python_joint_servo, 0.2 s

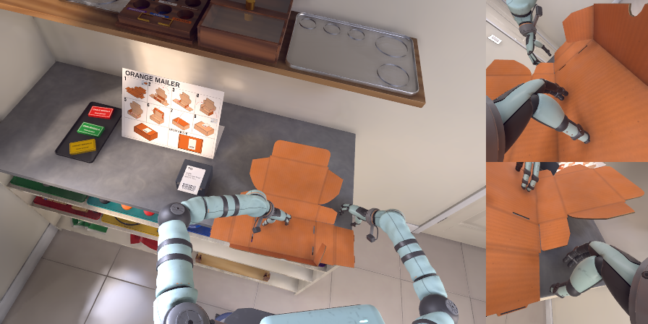R joints 51 48 -49 67 106 -56 -23, 587 -235 883, 3 5 -100, 64 77 6, 45, tips 12 10 105, 18 68 105, 3 68 105. L joints 70 41 -84 85 99 -38 -10, 497 42 874, 2 -1 -100, -32 95 -2, 76, tips 13 5 105, 18 -84 105, 4 -84 105. Torso joints 304. Base. Camera 33 168 1967, 54 5 -84, 22 -97 9
right.servo_j([0.892, 0.838, -0.854, 1.173, 1.853, -0.969, -0.399])
right.gripper.move(0.045)
right.move_thumb(0.012, 0.010, 0.105)
right.move_index(0.018, 0.068, 0.105)
right.move_middle(0.003, 0.068, 0.105)
left.servo_j([1.225, 0.721, -1.459, 1.485, 1.729, -0.663, -0.167])
left.gripper.move(0.076)
left.move_thumb(0.013, 0.005, 0.105)
left.move_index(0.018, -0.084, 0.105)
left.move_middle(0.004, -0.084, 0.105)
torso.move(0.304)
base.move(0.000, 0.000, 0.000)

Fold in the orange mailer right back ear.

right.servo_j([0.937, 0.763, -0.899, 1.136, 1.742, -0.914, -0.298])
right.move_middle(0.004, 0.068, 0.105)
left.servo_j([1.226, 0.708, -1.471, 1.471, 1.733, -0.679, -0.164])
left.gripper.move(0.075)
left.move_thumb(0.013, 0.005, 0.104)
left.move_middle(0.004, -0.082, 0.107)
